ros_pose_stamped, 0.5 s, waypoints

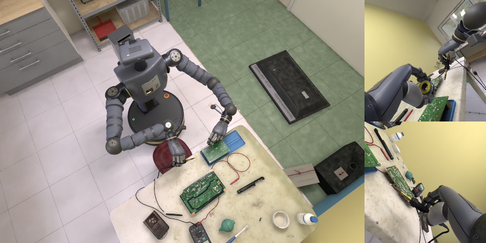R 620 -172 874, 49 -49 -73, 85 8 52, 14, tips 16 32 125, 21 61 126, 4 61 126, -12 59 121, -27 57 109. L 642 54 880, 25 -69 -68, -27 63 -73, 35, tips 15 -22 124, 23 -72 125, 6 -73 125, -10 -43 56, -22 -42 51. Base. Camera 862 -283 2137, -31 21 -93, 63 78 -4
right_pose: {position: {x: 0.6202, y: -0.1718, z: 0.8737}, orientation: {x: 0.679, y: 0.633, z: 0.014, w: 0.370}}
right_gripper: {position: 0.0137}
right_thumb: {thumb_x: 0.0158, thumb_y: 0.0318, thumb_z: 0.1247}
right_index: {index_x: 0.0213, index_y: 0.0605, index_z: 0.1258}
right_middle: {middle_x: 0.0037, middle_y: 0.0606, middle_z: 0.1255}
right_ring: {ring_x: -0.0125, ring_y: 0.0593, ring_z: 0.1215}
right_little: {little_x: -0.0274, little_y: 0.0566, little_z: 0.1094}
left_pose: {position: {x: 0.6423, y: 0.0539, z: 0.8798}, orientation: {x: -0.174, y: 0.900, z: -0.395, w: 0.060}}
left_gripper: {position: 0.0346}
left_thumb: {thumb_x: 0.0146, thumb_y: -0.0225, thumb_z: 0.1243}
left_index: {index_x: 0.0228, index_y: -0.0715, index_z: 0.1248}
left_middle: {middle_x: 0.0064, middle_y: -0.0726, middle_z: 0.1248}
left_ring: {ring_x: -0.0102, ring_y: -0.0427, ring_z: 0.0559}
left_little: {little_x: -0.0221, little_y: -0.0417, little_z: 0.0505}
base: {forward: 0.0000, left: 0.0000, turn_left: 0.000}

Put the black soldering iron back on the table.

right_pose: {position: {x: 0.6272, y: -0.2133, z: 0.8614}, orientation: {x: 0.780, y: 0.572, z: 0.010, w: 0.253}}
right_gripper: {position: 0.0001}
right_thumb: {thumb_x: 0.0152, thumb_y: 0.0498, thumb_z: 0.1187}
right_index: {index_x: 0.0202, index_y: 0.0475, index_z: 0.1210}
right_middle: {middle_x: 0.0038, middle_y: 0.0584, middle_z: 0.1248}
right_ring: {ring_x: -0.0122, ring_y: 0.0567, ring_z: 0.1206}
left_pose: {position: {x: 0.5776, y: 0.0990, z: 0.9025}, orientation: {x: -0.212, y: 0.889, z: -0.394, w: 0.094}}
left_gripper: {position: 0.0198}
left_thumb: {thumb_x: 0.0162, thumb_y: -0.0394, thumb_z: 0.1203}
left_index: {index_x: 0.0228, index_y: -0.0646, index_z: 0.1235}
left_middle: {middle_x: 0.0062, middle_y: -0.0651, middle_z: 0.1226}
left_ring: {ring_x: -0.0103, ring_y: -0.0428, ring_z: 0.0558}
left_little: {little_x: -0.0215, little_y: -0.0413, little_z: 0.0508}
base: {forward: -0.0001, left: 0.0000, turn_left: 0.000}
